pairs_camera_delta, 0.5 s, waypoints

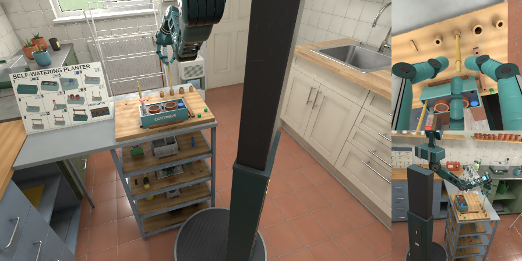R -153 -376 1213, 5 80 60, 88 26 -41, 27, tips 0 -22 153, 19 11 153, -19 11 153. Base. Camera 661, -4 -79 -61

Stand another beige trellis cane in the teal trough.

position x=+3 y=+58 z=+44 rotation rx=+0.1 ry=+0.0 rz=+0.0 grip=+1 thumb thumb_x=+0 thumb_y=+0 thumb_z=+0 index index_x=+0 index_y=+0 index_z=+0 middle middle_x=+0 middle_y=+0 middle_z=+0 | base forward=+0 left=+0 turn_left=+0.0
